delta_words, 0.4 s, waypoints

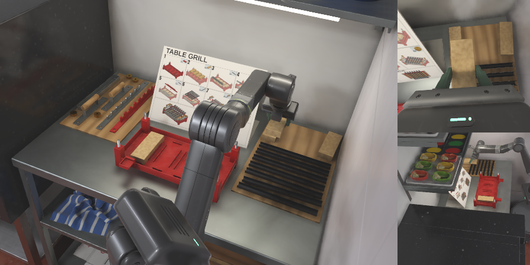R 332 816 1113, 21 87 46, 91 0 -42, 55. Base. Camera 982, 4 62 78, 100 -6 0

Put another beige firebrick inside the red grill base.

R left 149 up 5 near 27 tipaway 0 close 10
